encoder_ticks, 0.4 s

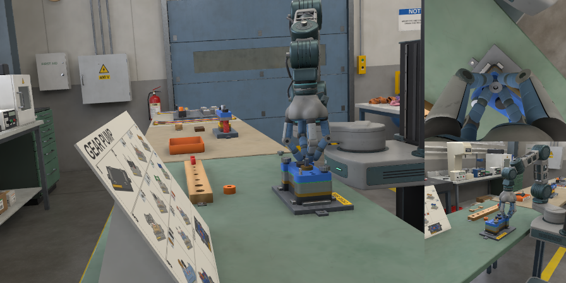R joints 31 -101 4 119 0 57 -16, 308 207 951, 0 0 -100, 7 100 0, 20, tips 0 -18 157, 19 0 158, 0 20 157, -19 0 157. Torso joints 567. Base. Camera 656 1271 1177, -9 -98 -16, -99 10 -6
2397,904,2088,3407,2044,2700,1868,20,0,-18,157,19,0,158,0,20,157,-19,0,157,567,0,0,2048

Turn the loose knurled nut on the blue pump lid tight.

2404,896,2095,3399,2048,2698,2502,5,0,-9,153,1,0,149,0,6,150,-4,0,150,567,0,0,2048
